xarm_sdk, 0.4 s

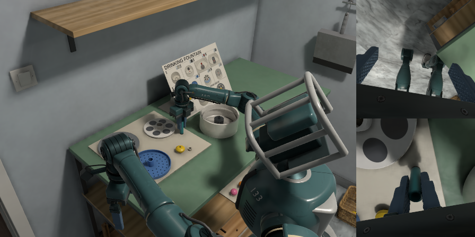R 413 -524 54, 0 1 -100, -64 -77 -1, 17. L 471 142 269, 0 0 -100, 0 -100 0, 110. Base. Camera 244 676 964, 12 -80 -58, -99 -15 0
right.set_servo_cartesian([413.3, -523.6, 54.0, -179.6, 0.1, -39.6])
right.set_gripper_position(131)
left.set_servo_cartesian([471.1, 142.2, 268.6, 180.0, 0.0, 0.0])
left.set_gripper_position(850)
base.move(0.0, 0.0, 0.0)

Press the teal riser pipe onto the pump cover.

right.set_servo_cartesian([411.4, -523.9, 82.9, -179.5, 0.0, -40.1])
right.set_gripper_position(61)
base.move(-0.2, -0.1, 0.0)
